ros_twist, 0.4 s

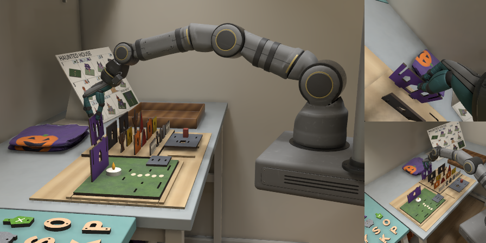R 711 73 109, 0 0 -100, 96 28 0, 0, tips 13 32 105, 18 43 106, 3 45 105. Base. Camera -111 1166 415, 42 -88 -23, -90 -43 -1

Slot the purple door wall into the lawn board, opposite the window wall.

twist: {linear: {x: -0.013, y: 0.009, z: 0.100}, angular: {x: 0.00, y: 0.00, z: 0.00}}
gripper: {position: 0.000}
thumb: {thumb_x: 0.000, thumb_y: 0.000, thumb_z: 0.000}
index: {index_x: 0.000, index_y: 0.000, index_z: 0.000}
middle: {middle_x: 0.000, middle_y: 0.000, middle_z: 0.000}
cmd_vel: {linear: {x: 0.000, y: 0.000}, angular: {z: 0.000}}
